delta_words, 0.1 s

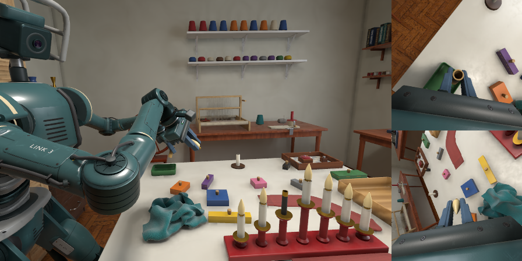R -5 186 675, 55 74 39, -23 58 -78, 17. L -132 320 1050, 40 89 20, 45 -1 -89, 19. Base. Camera 1206, -1 20 98, 100 3 0

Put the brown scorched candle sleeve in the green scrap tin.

R right 0 close 3 L left 7 down 1 near 5 tipnear 5 cw 1 tipleft 8 close 4 B500500500
